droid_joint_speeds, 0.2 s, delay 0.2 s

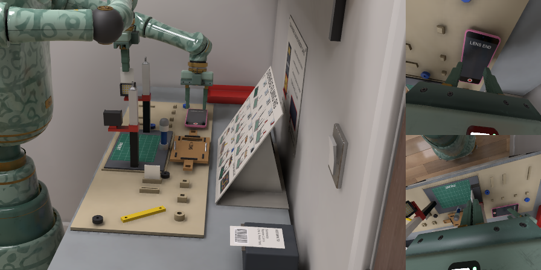R joints 95 -11 -87 87 124 -114 136, 359 134 239, 4 0 -100, 1 100 0, 2. L joints 71 37 -76 58 112 -89 -46, 575 298 64, 0 -21 -98, 100 1 0, 48. Torso joints 358. Base. Camera 655 -1549 741, -3 92 -39, 100 5 4

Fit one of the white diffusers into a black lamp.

[-0.03, 0.00, -0.02, 0.01, -0.05, 0.03, 0.00, 1.00, 0.00, 0.00, 0.00, 0.00, 0.00, 0.00, 0.00, 0.57, 0.000, 0.000, 0.000, 0.00]
